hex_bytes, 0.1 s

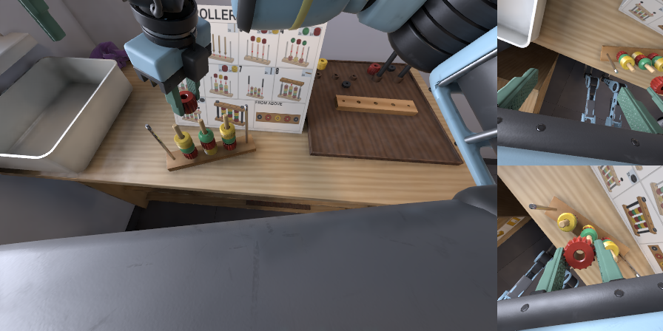R -121 228 257, -18 98 9, 47 1 88, 39. L -328 116 264, 1 100 -9, 100 0 10, 110. Base. Head -6 63. Camera 1201, 0 89 46, 100 0 0

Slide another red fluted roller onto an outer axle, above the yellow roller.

86B7A186E7F97F4815B3A800800800800800800000800800800800800
